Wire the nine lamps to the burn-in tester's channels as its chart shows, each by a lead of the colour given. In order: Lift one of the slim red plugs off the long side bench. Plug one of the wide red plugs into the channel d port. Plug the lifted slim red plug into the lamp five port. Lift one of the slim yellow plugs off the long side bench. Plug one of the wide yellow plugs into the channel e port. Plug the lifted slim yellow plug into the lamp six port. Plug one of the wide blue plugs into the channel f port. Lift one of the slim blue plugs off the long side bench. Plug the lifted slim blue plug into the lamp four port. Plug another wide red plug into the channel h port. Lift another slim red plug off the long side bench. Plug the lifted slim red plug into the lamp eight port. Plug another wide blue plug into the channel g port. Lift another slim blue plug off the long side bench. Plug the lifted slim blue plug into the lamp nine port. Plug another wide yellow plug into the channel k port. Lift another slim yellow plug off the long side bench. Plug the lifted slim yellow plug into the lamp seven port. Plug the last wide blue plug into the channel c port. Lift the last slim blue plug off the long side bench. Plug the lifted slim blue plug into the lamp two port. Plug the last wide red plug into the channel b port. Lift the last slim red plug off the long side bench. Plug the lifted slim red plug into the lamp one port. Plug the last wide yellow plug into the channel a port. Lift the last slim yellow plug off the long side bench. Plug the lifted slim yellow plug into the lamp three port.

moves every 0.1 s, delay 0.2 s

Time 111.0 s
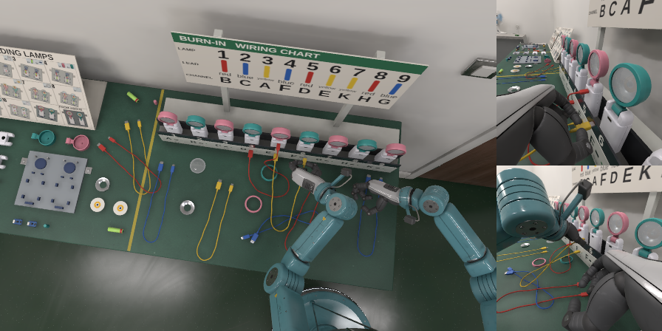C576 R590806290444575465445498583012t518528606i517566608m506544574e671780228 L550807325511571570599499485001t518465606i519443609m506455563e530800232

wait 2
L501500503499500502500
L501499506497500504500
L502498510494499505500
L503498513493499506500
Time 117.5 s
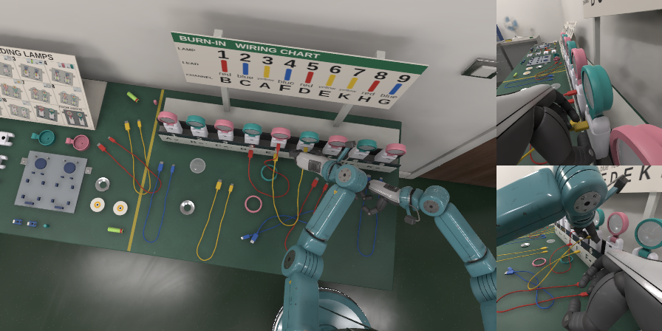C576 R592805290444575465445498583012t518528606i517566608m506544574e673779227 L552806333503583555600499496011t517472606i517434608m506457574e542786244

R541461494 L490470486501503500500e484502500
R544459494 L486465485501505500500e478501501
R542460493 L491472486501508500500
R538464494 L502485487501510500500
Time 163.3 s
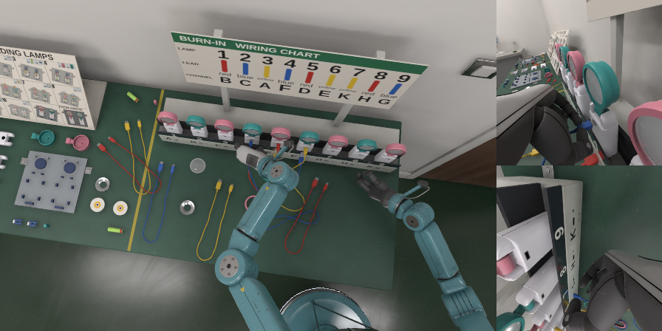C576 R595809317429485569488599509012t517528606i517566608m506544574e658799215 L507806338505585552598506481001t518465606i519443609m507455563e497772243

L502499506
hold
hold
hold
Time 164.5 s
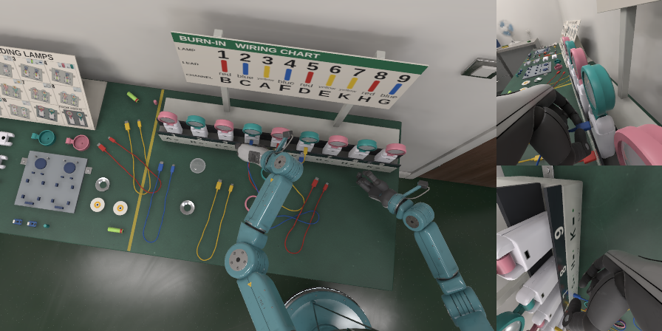C576 R595809316429485569488599509012t517528606i517566608m506544574e658799215 L507806339503587549600500495000t516464606i518443609m507455563e504771247

hold
L501500503
L500500501t504486493i504516489
Lt501495498i501506497
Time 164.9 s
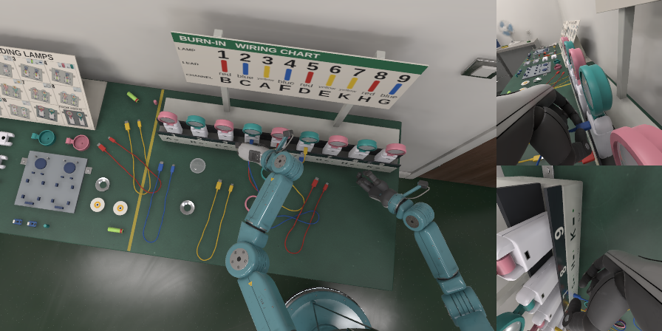C576 R595809317429485569488599509012t517528606i517566608m506544574e658799215 L507806339503587549600500494000t516464606i518443609m507455562e503771247

L500500501t500501500i500499500
hold
Lt500502500i500498500
Lt500503501i500498500
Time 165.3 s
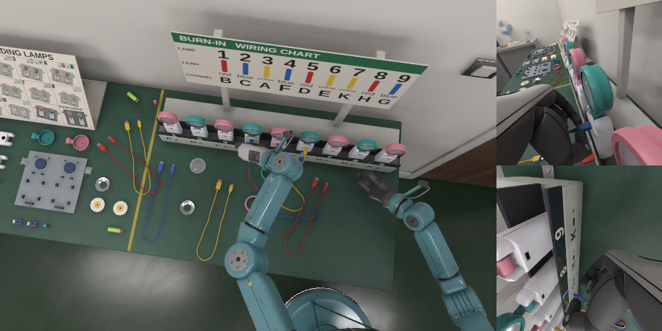C576 R595809317429485569488599509012t517528606i517566608m506544574e658799215 L507806339503587549600500494002t516466606i518442609m507455562e503771247

Lt500506500i499493499m500500502
Lt501507501i499492499m500501506
Lt501503500i499495499
Lm500500506
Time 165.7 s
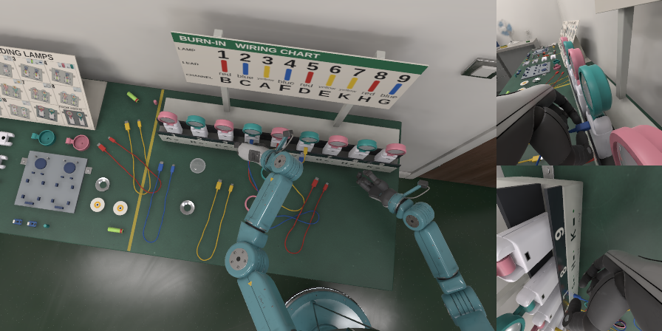C576 R595809317429485569488599509012t517528606i517566608m506544574e658799215 L507806340503587549600500494011t516471606i518435608m507456565e503771247

Lm500500506
hold
Lm500500503
hold
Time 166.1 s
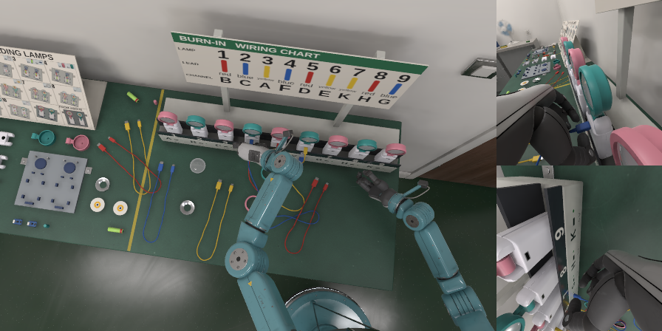C576 R595809317429485569488599509012t517528606i517566608m506544574e658799215 L507806340503587549600500494012t517472606i517434608m507456573e503771247

hold
L500498499
L500495497
L499489493
L498482487500501500500
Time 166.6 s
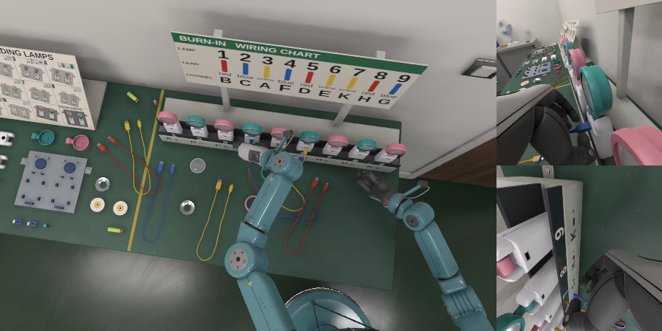C576 R595809317429485569488599509012t517528606i517566608m506544574e658799215 L507805339503587549600500494012t517472606i517434608m507456574e503771247

L493478477501504500500e470495484
L487480468503508499500e456495472
L480489459504513499500e446495457
L477500454505516498500e442490445
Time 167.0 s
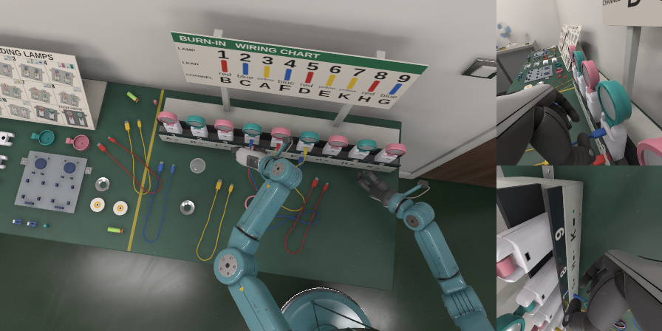C576 R595809317429485569488599509012t517528606i517566608m506544574e658799215 L505797330506586551599500488012t517472606i517434608m507456574e491769240

L477515455505517498500e446483440
L480529459504516498500e456476443
L482537464504514498500e468472453
L484537469504512499500
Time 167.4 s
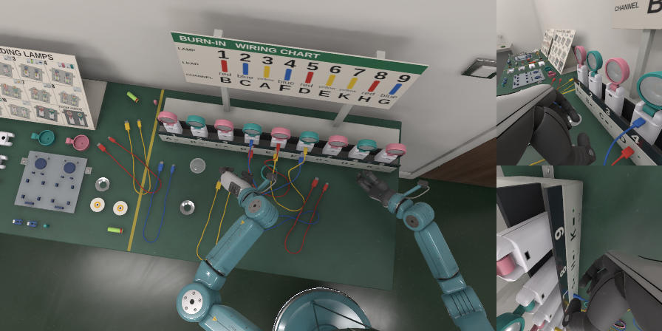C576 R595809317429485569488599509012t517528606i517566608m506544574e658798215 L496802312520581554594500465012t517472606i517434608m507456574e468763217

L489529477502509499500
L494518485501506499500
L497509493
hold
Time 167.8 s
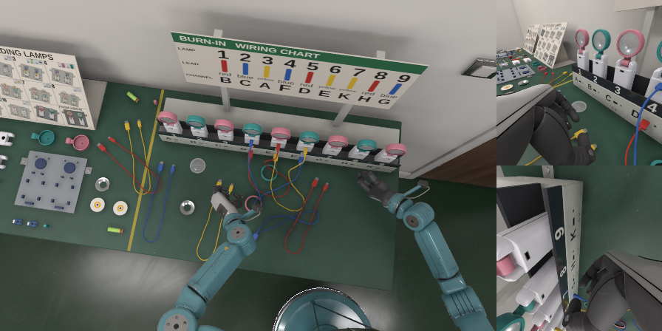C576 R595809317429485569488599509012t517528606i517566608m506544574e658798215 L491814302528579554589500454012t517472606i517434608m507456574e462755207

hold
hold
B500497500
B500488500
B500475499
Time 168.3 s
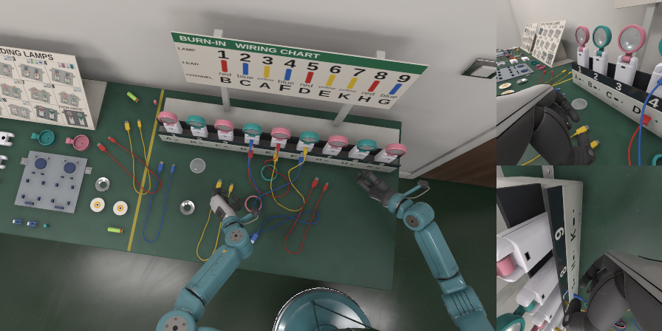C576 R595809317429485569488599509012t517528606i517566608m506544574e658798215 L491815301529579554588500452012t517472606i517434608m507456574e462754205

B500462499
B500452499
B500445499
B500441499
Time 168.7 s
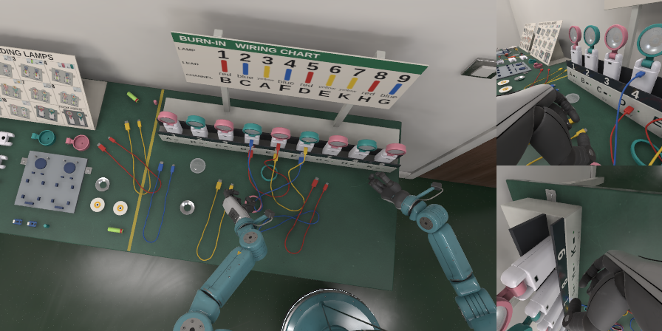C576 R608809315430485569488599509012t517528606i517566608m506544574e668798213 L504815299530579554588500452012t517472606i517434608m507456574e472754204

B500440499
B499442499
B499447499
B500455500
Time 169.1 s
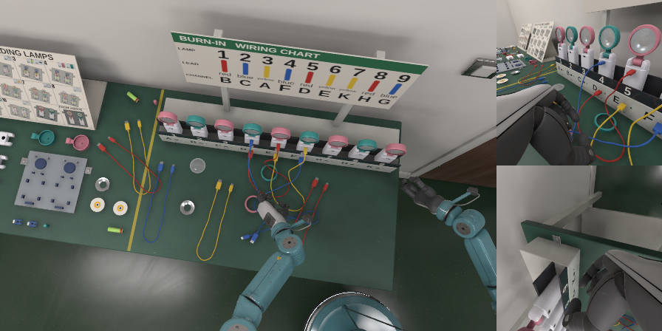C576 R638809310430485570488599509012t517528606i517566608m506544574e700798207 L534815295530579554588500452012t517472606i517434608m507456574e504754200

B500466500
B500478499
hold
hold
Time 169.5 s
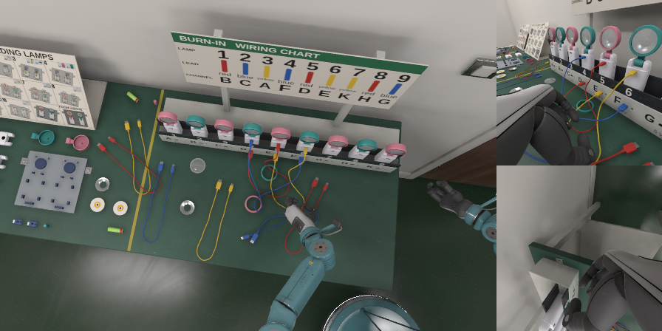C576 R653809307430485570488599509012t517528606i517566608m506544574e714798205 L549815292529579554588500452012t517472606i517434608m507456574e518754197

hold
hold
hold
hold
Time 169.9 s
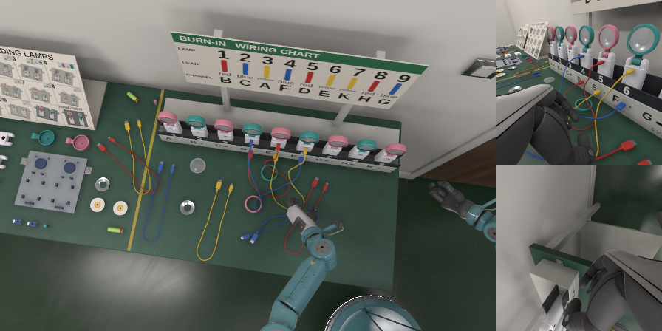C576 R654809307430485570488599509012t517528606i517566608m506544574e716798205 L549815292530579554588500452012t517472606i517434608m507456574e520754197

hold
hold
hold
L503504505500502500500
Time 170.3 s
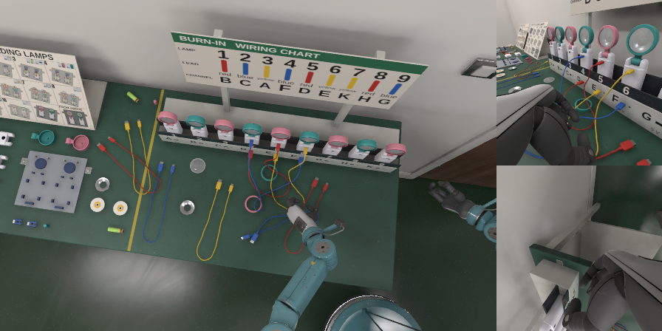C576 R654809307430485570488599509012t517528606i517566608m506544574e716798205 L550815292530579554588500452012t517472606i517434608m507456574e520754197

L507510513500505500500
L512519524499509500500
L516526531499511501500t500503500i500497500
L516530529500511501500
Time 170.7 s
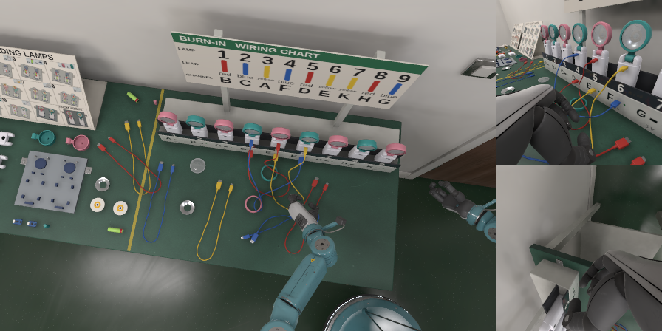C576 R654809307430485570488599509012t517528606i517566608m506544574e716798205 L552818296532579552585500447012t517472606i517434608m507456574e521757198

L513528523500509501500i500498500
L508521513500505500500
L503513505500502500500
L500506501
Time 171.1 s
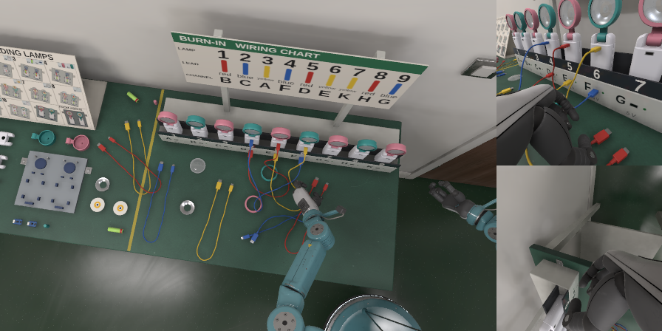C576 R654809307430485570488599509012t517528606i517566608m506544574e716798205 L559831307539580546576500435016t517475606i517431608m507456574e529771206

hold
hold
hold
L502503502
L504508505
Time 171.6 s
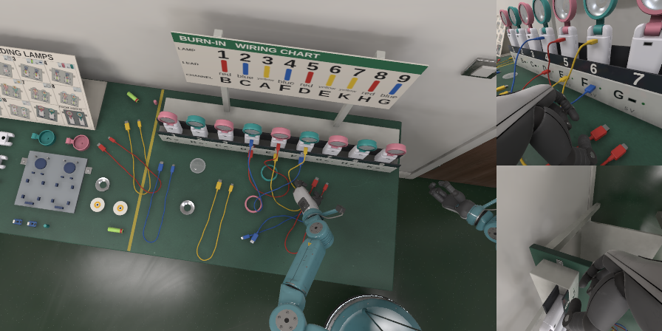C576 R654809307430485570488599509012t517528606i517566608m506544574e716798205 L559833307539580546576500435016t517475606i517431608m507456574e530772206

L506514508
L508517509500499500500
L508516509
L507513507
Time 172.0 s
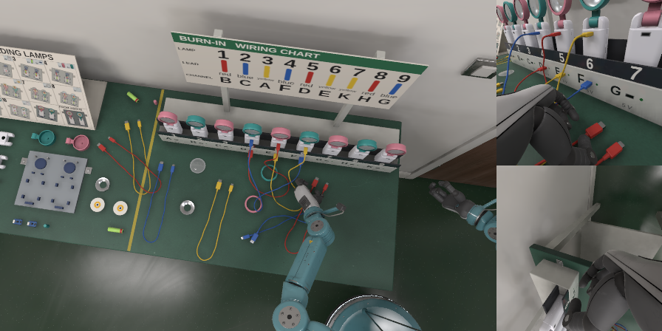C576 R654809307430485570488599509012t517528606i517566608m506544574e716798205 L561838310539580546576500435016t517475606i517431608m507456574e534777209

L504508504
L502505502
hold
Lt500498500i500502500
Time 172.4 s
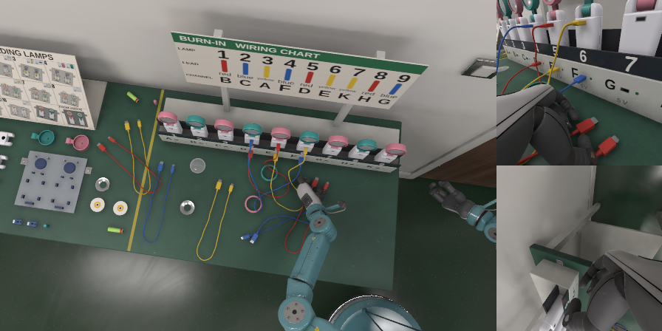C576 R654809307430485570488599509012t517528606i517566608m506544574e716798205 L563841312539580546577500436016t517475606i517431607m507456574e537780210

Lt500495501i500504501
hold
Li500505500
Lt500497500i501505500
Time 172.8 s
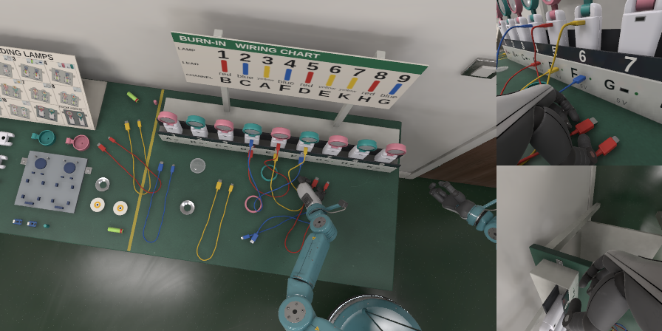C576 R654809307430485570488599509012t517528606i517566608m506544574e716798205 L563840313539580546576500436012t518473607i517434608m507456574e537780211

Li501505500
Lt500497500i501505500
Lt499496500i500505500
Lt499496500i500505500
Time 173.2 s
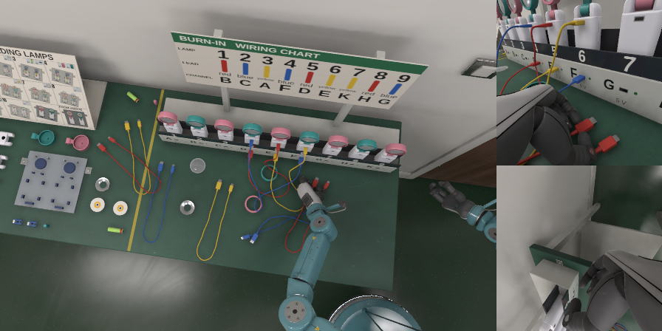C576 R654809307430485570488599509012t517528606i517566608m506544574e716798205 L563841313539580546576500436008t518471606i519440608m507456574e537780211

Lt499498499i500502499
Lt500495498i501504498m500500497
hold
Lm500500497
